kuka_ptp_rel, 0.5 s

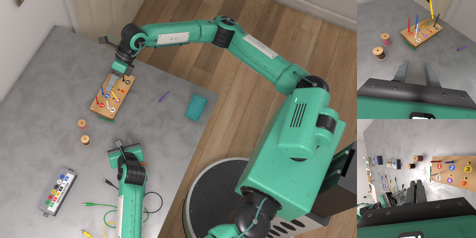R joints 80 18 -63 76 -84 72 40, 697 54 160, 8 70 -71, 27 -70 -66, 4. L joints 93 66 -98 127 -117 35 30, 574 180 88, 58 -56 -59, -69 -72 -1, 40. Torso joints 551. Camera 264 551 1457, 12 -37 -92, -87 -49 8

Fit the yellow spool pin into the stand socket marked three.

R: PTP_REL {A1 -0.36, A2 3.95, A3 -1.88, A4 5.53, A5 -9.66, A6 -6.68, A7 -11.65}
R: GRIP(0.0)
L: PTP_REL {A1 -3.21, A2 -1.51, A3 -0.75, A4 -2.78, A5 -0.76, A6 -2.64, A7 -2.26}
